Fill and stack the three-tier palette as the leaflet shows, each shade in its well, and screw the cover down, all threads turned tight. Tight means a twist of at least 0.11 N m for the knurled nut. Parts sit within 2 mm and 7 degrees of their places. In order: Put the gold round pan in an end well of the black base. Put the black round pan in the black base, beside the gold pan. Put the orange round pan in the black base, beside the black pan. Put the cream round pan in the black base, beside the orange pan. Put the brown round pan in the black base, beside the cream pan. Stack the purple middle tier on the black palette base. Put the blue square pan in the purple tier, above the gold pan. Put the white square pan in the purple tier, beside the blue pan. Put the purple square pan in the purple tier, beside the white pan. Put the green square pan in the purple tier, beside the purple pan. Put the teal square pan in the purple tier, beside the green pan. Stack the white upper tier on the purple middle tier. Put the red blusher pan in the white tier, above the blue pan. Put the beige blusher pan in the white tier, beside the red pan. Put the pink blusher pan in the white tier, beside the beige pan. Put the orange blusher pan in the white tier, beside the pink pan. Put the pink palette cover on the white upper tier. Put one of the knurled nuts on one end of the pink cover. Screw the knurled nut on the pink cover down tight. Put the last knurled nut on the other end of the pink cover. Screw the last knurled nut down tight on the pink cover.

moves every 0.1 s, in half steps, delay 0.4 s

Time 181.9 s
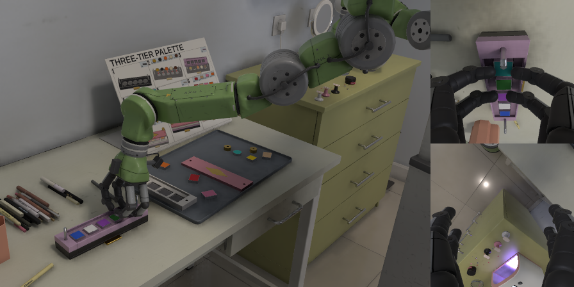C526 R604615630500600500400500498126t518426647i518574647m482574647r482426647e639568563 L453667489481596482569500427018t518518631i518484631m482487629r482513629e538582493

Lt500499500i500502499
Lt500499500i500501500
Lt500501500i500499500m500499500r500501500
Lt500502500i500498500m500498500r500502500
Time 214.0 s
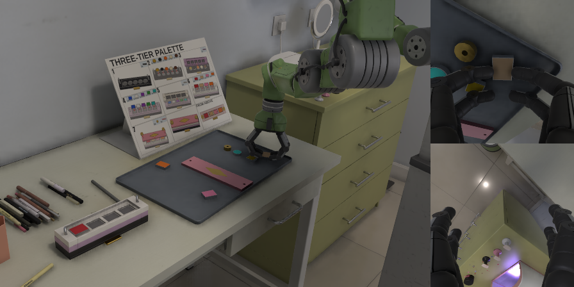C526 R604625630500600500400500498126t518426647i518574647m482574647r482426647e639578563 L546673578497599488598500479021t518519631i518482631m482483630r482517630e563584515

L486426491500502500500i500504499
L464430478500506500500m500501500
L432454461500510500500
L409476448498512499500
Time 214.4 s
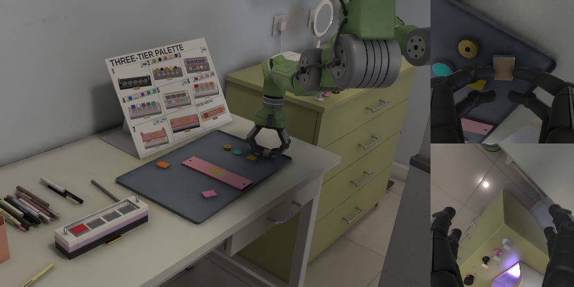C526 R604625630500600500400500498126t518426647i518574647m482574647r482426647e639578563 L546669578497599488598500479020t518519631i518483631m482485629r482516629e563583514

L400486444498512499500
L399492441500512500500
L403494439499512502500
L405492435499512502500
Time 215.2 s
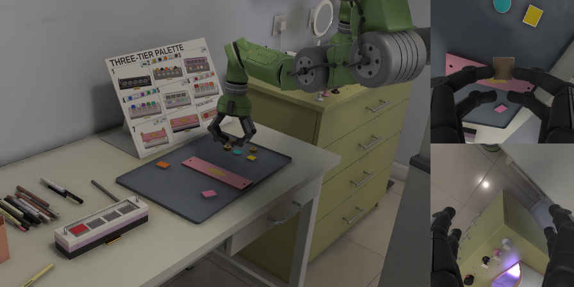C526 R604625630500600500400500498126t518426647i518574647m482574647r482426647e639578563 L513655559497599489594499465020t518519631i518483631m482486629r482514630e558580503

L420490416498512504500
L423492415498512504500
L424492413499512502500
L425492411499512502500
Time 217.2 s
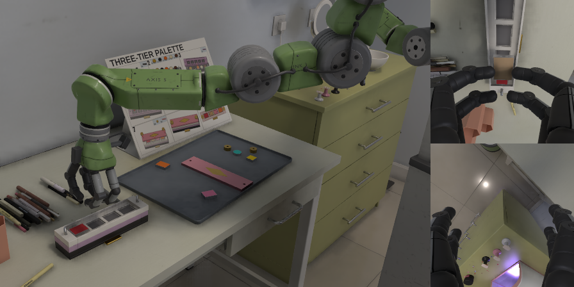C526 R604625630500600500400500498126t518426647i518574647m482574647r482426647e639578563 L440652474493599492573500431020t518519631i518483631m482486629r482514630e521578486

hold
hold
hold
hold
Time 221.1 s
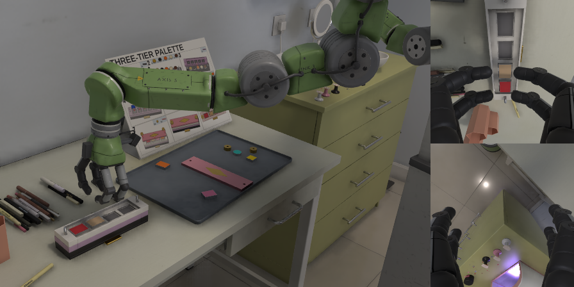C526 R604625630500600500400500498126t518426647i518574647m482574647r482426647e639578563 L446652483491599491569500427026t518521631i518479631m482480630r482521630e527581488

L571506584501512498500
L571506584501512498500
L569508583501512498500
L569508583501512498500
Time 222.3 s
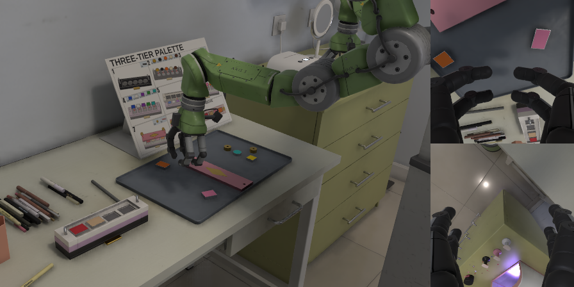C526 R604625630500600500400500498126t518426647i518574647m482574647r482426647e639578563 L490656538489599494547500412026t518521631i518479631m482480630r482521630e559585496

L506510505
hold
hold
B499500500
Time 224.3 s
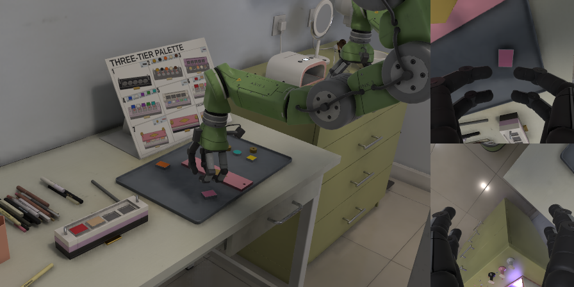C526 R608625606500600499400500499126t518426647i518574647m482574647r482426647e644578539 L501661523489599494544499410026t518521631i518479631m482480630r482521630e563586474

hold
L500514500t500502500i500498500m500497501r500502500
L498528499
L496538498r500502500
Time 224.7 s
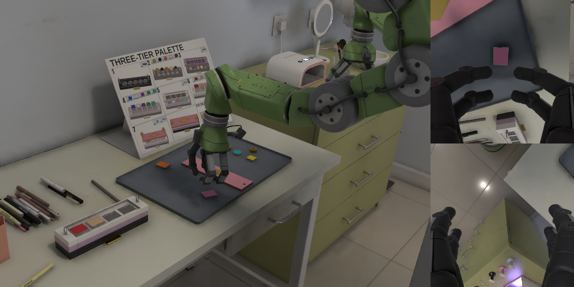C526 R608625605500600500400500499126t518426647i518574647m482574647r482426647e643578539 L501661522489599494544500410026t518521631i518479631m482480630r482521630e563586473

L496538500m500499500
L497536501
L499528502500502500500
L500520500
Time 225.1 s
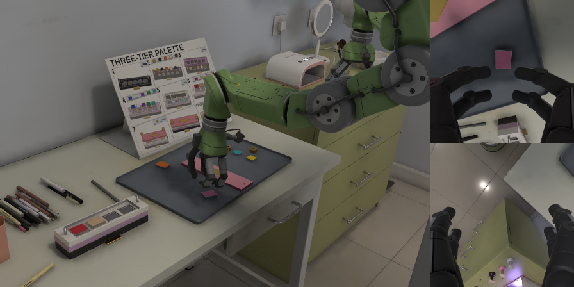C526 R608625605500600500400500499126t518426647i518574647m482574647r482426647e643578539 L500666522489599494544499410029t518523631i518478631m482478631r482522631e562588475

L501514498
hold
hold
hold
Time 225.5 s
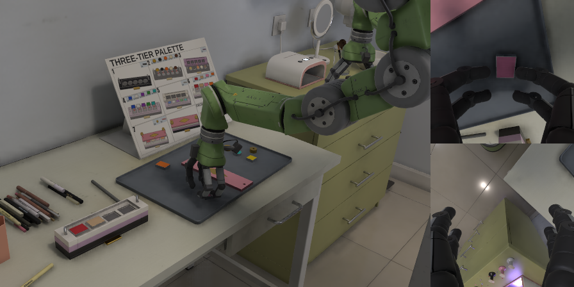C526 R608625605500600500400500499126t518426647i518574647m482574647r482426647e643578539 L499672523490599494543499410030t518523631i518477631m482477631r482523631e561590476

hold
hold
L501500498
hold
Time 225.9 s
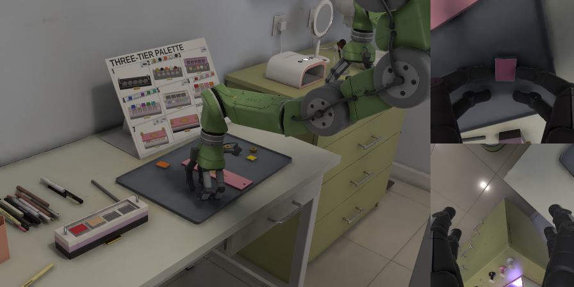C526 R608625605500600500400500499126t518426647i518574647m482574647r482426647e643578539 L500673523490599494543499410030t518523631i518477631m482477631r482523631e561590476

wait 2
Lt500494500i500505500m500505500r500495500
hold
Li500505500m500505500r500495500
Lt500502500i500502500m500502500r500498500
Lt500500499i500504498m500502499r500498499
hold
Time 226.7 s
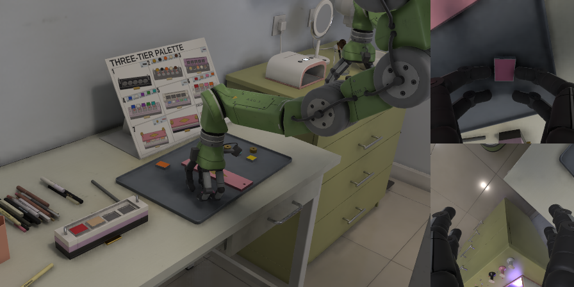C526 R608625605500600500400500499126t518426647i518574647m482574647r482426647e643578539 L499673523490599494543499410022t518519631i518481631m482480631r482520631e561590476

L501488498t500497499m500503499r500497499
L501468498
L497446496502498501500t500497499i500503499
L492426489500496500500m500502500
L471426473500492500500r500499500
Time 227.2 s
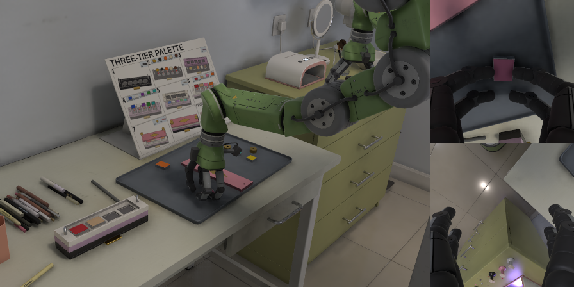C526 R608625605500600500400500499126t518426647i518574647m482574647r482426647e643578539 L499673523490599494543499410021t518520630i518483630m482483630r482517630e561590476

L441444452500486500500
L421468438498484499500
L411480431498484499500
L409482430499482502500
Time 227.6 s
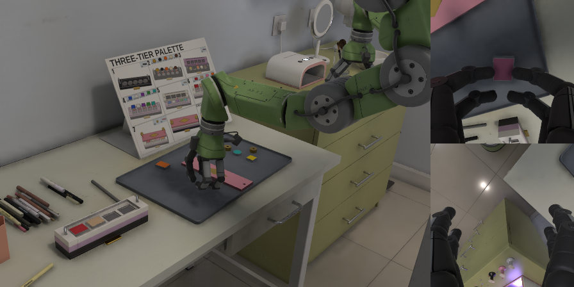C526 R608625605500600500400500499126t518426647i518574647m482574647r482426647e643578539 L499663522489599495544500410020t518519631i518483630m482486630r482515629e562587474

L412482430499482502500
L413482430499484502500
L412484430499482502500
L412484430499482502500
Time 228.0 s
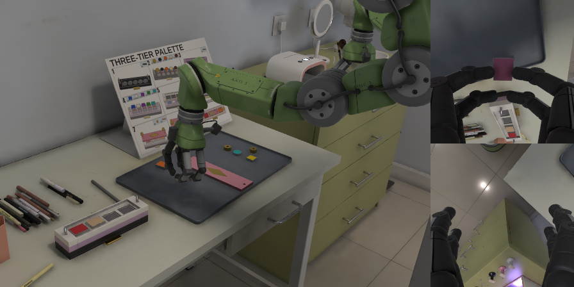C526 R608625605500600500400500499126t518426647i518574647m482574647r482426647e643578539 L484655510490599494553500415020t518519631i518483630m482487630r482514629e556585475

L412484430499484502500
L419494437499486502500
L432512448499488502500
L454526463
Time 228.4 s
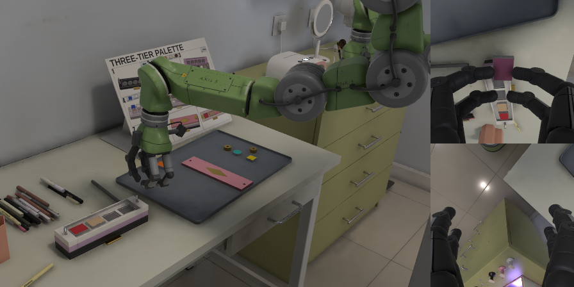C526 R608625605500600500400500499126t518426647i518574647m482574647r482426647e644578539 L463651494491599492565500424020t518519631i518483630m482487630r482514629e539581475

L480534482
L497528496
L504514502
hold
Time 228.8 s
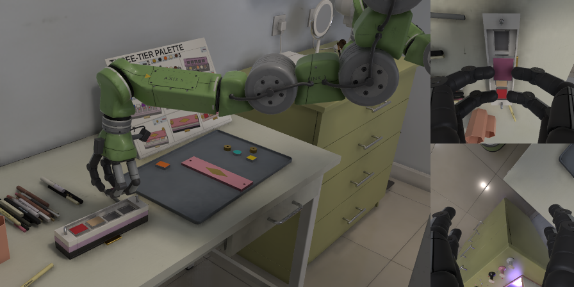C526 R608625605500600500400500499126t518426647i518574647m482574647r482426647e644578539 L447652482493599492572499431020t518519631i518483630m482487630r482514629e526578473

L504500500499500502500
L503498499
hold
L502504501
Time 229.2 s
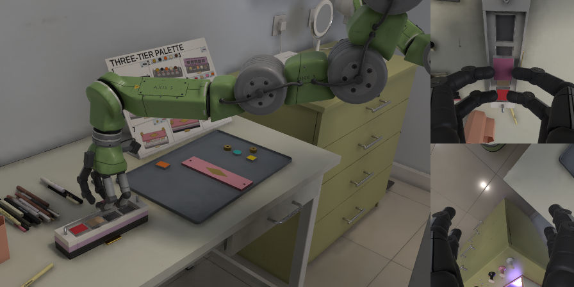C526 R608625605500600500400500499126t518426647i518574647m482574647r482426647e644578539 L445657481492599491572500431020t518519631i518483630m482487630r482514629e525579473

L503516499500498500500
L503526499
L505528498500498500500
L504522500
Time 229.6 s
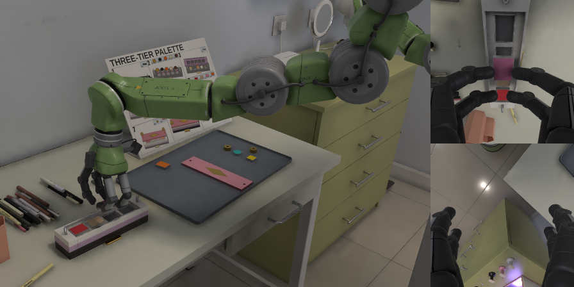C526 R608625605500600500400500499126t518426647i518574647m482574647r482426647e643578539 L445657481491599491572500431020t518519631i518483630m482487630r482514629e525580473

L503516499
L503510499
L503504499
hold
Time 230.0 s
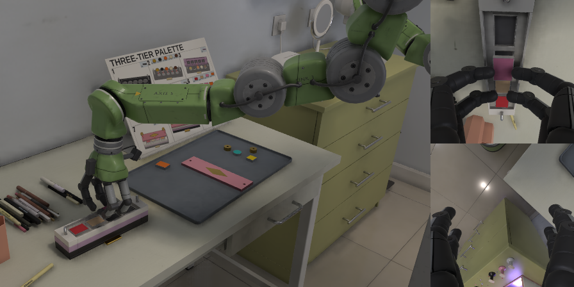C526 R608625605500600500400500499126t518426647i518574647m482574647r482426647e643578539 L446662481492599491573500431020t518519631i518483630m482487630r482514629e525581473

hold
hold
Lt500499499i500502500
Lt500499500i500501500
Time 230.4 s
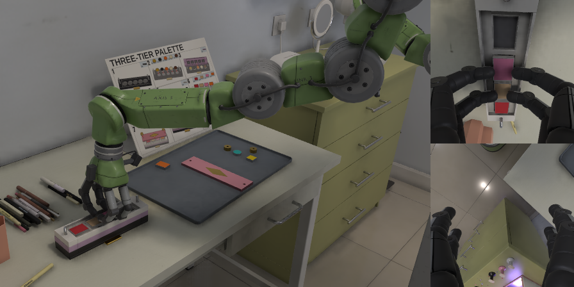C526 R608625605500600500400500499126t518426647i518574647m482574647r482426647e643578539 L446665481492599491573500432020t518519631i518483630m482487630r482514629e524582473

Lt500501500i500499500m500499500r500501500
Lt500502500i500498500m500498500r500502500
Lt500503500i500497500m500497500r500503500
Li500496500m500497500r500503500
hold
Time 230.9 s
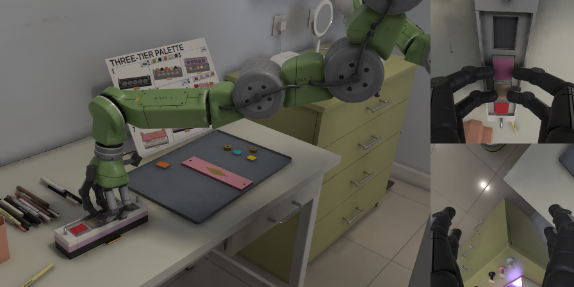C526 R608625605500600500400500499126t518426647i518574647m482574647r482426647e643578539 L446665481492599491573500432020t518519631i518483631m482487630r482514629e524582473

Lt500501500i500497500
Li500497500
hold
L503488499
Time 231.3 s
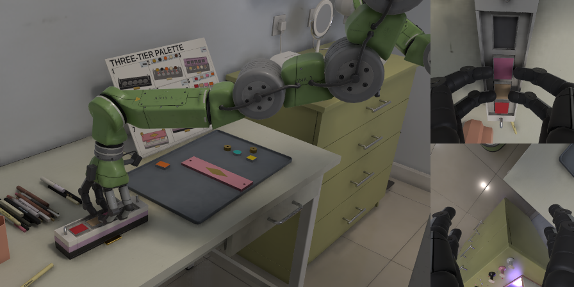C526 R608625605500600500400500499126t518426647i518574647m482574647r482426647e643578539 L446665481492599491573500432025t518521631i518480630m482483630r482517629e524582473

L502466501i500498501
L503448508500504500500i500500501m500497500r500502500
L505438518500512500500t500499500i500502500
L511446538500524500500i500502500m500497501r500502501
L516466560500534500500r500502501
L520486576500538500500
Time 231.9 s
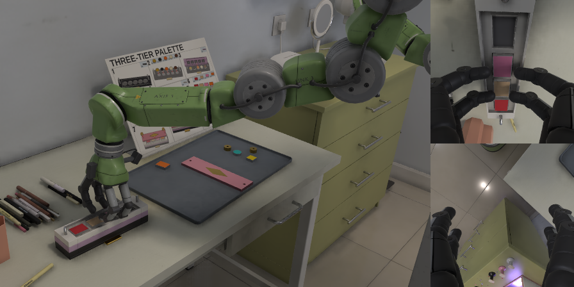C526 R608625605500600500400500499126t518426647i518574647m482574647r482426647e643578539 L446662481492599491573500431028t518522631i518477630m482483630r482518629e525581473

L521496583501540498500
L521500583501540498500
L521502581500540500500
L521502581500540500500
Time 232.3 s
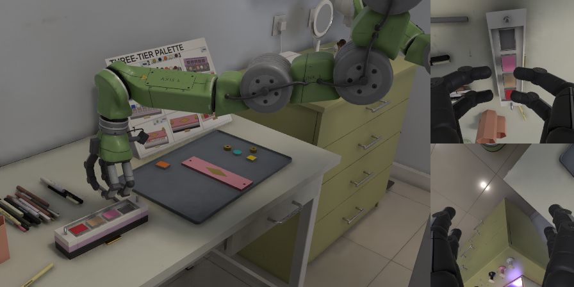C526 R608625605500600500400500499126t518426647i518574647m482574647r482426647e643578539 L448652490490599493558500419026t518521631i518479631m482480631r482520630e529579477

L521502581500540500500
L523500582502538501500
L523500582503538499500
L523500582501540498500
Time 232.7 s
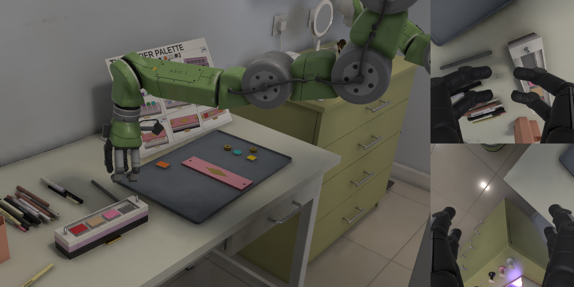C526 R608625605500600500400500499126t518426647i518574647m482574647r482426647e643578539 L451652506489599495536499407026t518521631i518479631m482480631r482521630e530579481

L523502582500540500500
L525502583502540501500
L525500583502540501500
L526500581500540500500
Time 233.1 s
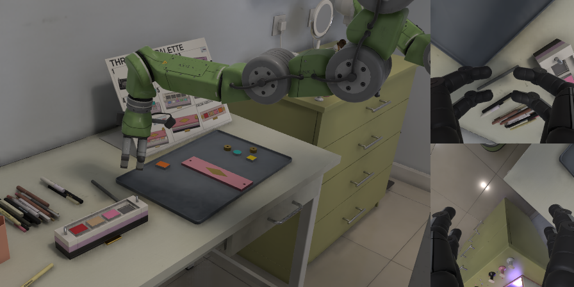C526 R608625605500600500400500499126t518426647i518574647m482574647r482426647e644578539 L456653523488599498508500400026t518521631i518479631m482480631r482521630e531579488

L526500581500540500500
L524504576503536499500
L521512568503530499500
L518522551502522501500
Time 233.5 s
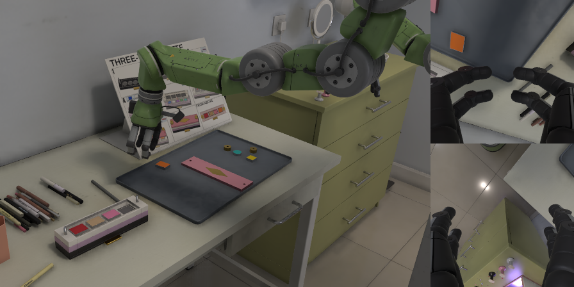C526 R608625605500600500400500499126t518426647i518574647m482574647r482426647e644578539 L460653541488599502479499402026t518521631i518479631m482480631r482521630e530578495

L512528530
L507526512
hold
hold
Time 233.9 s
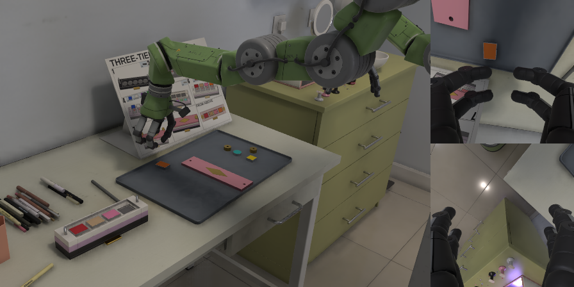C526 R608625605500600500400500499126t518426647i518574647m482574647r482426647e644578538 L465655557489599505455499411026t518521631i518479631m482480631r482521630e528575504

L501498498
hold
hold
L503514499t500502500i500498500m500497500r500502500
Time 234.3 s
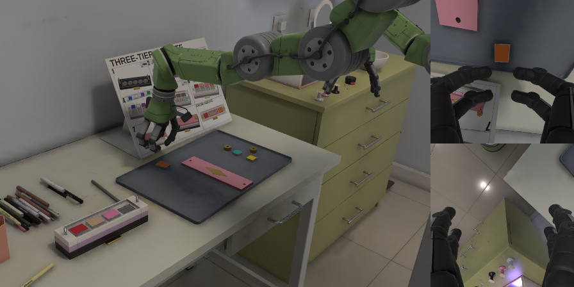C526 R608625605500600500400500499126t518426647i518574647m482574647r482426647e644578538 L467660562489599506451500413026t518521631i518479631m482480631r482521630e528575507

L503530499500502500500
L503540499
L503540499500502500500r500501500
L503536499
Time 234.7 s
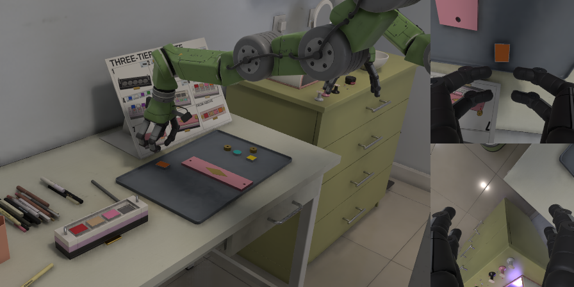C526 R608625605500600500400500499126t518426647i518574647m482574647r482426647e644578538 L467660562489599506451500413026t518521631i518479631m482480631r482521630e527575507

L503530499
L503520499
L504514497
L502506496
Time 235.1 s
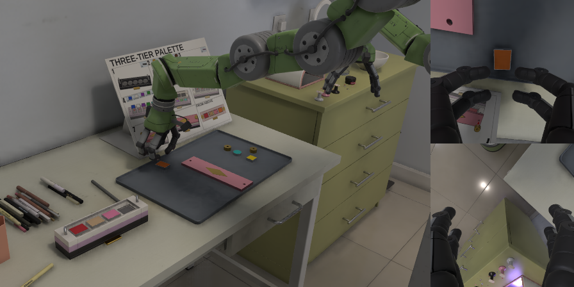C526 R608625605500600500400500499126t518426647i518574647m482574647r482426647e644578538 L467668562490599506450500414029t518523631i518477631m482477631r482523630e525576509

hold
hold
hold
hold
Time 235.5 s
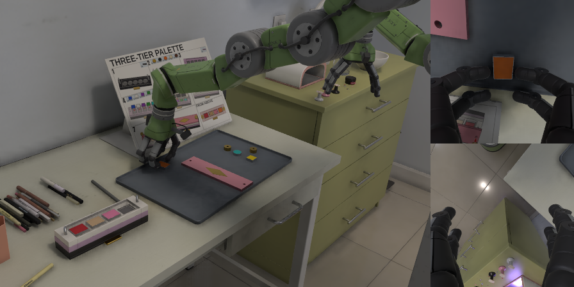C526 R608625605500600500400500499126t518426647i518574647m482574647r482426647e644578538 L467673562490599505449500414030t518523631i518477631m482477631r482523631e523575511

hold
hold
L504496497
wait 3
Lt500497500i500503500m500503500r500497500
Lt500494500i500505500m500505500r500495500
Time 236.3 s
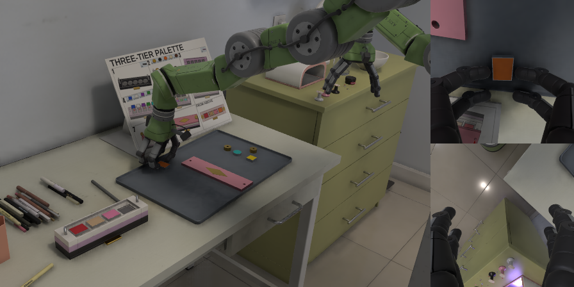C526 R608625605500600500400500499126t518426647i518574647m482574647r482426647e644578538 L467673562490599506450500414030t518523631i518477631m482477631r482523631e523575511

Lt500495500i500505500m500505500
Lt500497500i500505500m500505500r500495500
Lt500502500i500501500m500501500r500499500
Lt500501499i500503499m500502499r500498499
L504496497
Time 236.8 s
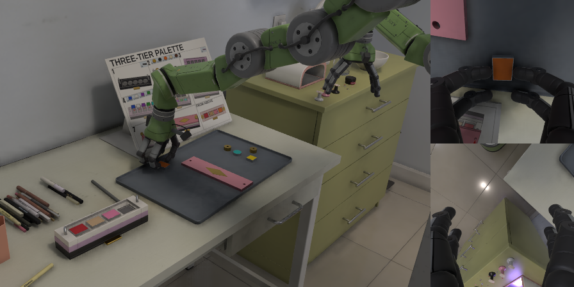C526 R608625605500600500400500499126t518426647i518574647m482574647r482426647e644578538 L467673562490599506450500414023t518519631i518480631m482480631r482520631e523575511

L503478499t500498499i500504499m500503499r500497499
L503458499i500503499
L501438494500494500500
L500430487500486500500t500497499i500504498m500502499
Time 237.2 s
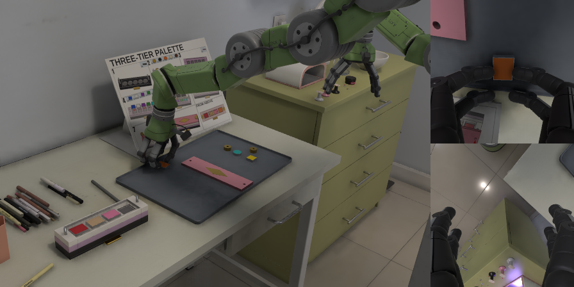C526 R608625605500600500400500499126t518426647i518574647m482574647r482426647e644578538 L467673562490599506450500414020t518519630i518483630m482483630r482516630e524575511

L494440466500476500500r500499500
L490458447500468500500e512512466
L487474434500464500500
L483482428498462499500
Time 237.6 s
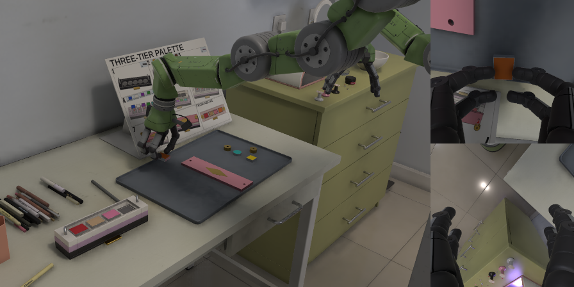C526 R608625605500600500400500499126t518426647i518574647m482574647r482426647e644578538 L467662561489599505453500411020t518519630i518483631m482486629r482514629e527576507

L484488426498462499500
L486490427500462500500
L489492426500462500500
L489490426498462499500
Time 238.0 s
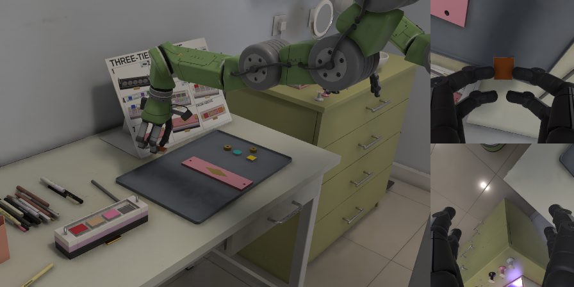C526 R608625605500600500400500499126t518426647i518574647m482574647r482426647e644578538 L465656550488599503473500404020t518519631i518483630m482487629r482514629e530578501

L488490428498462499500
L488490428500462500500
L488490428500464500500
L489490426498464499500
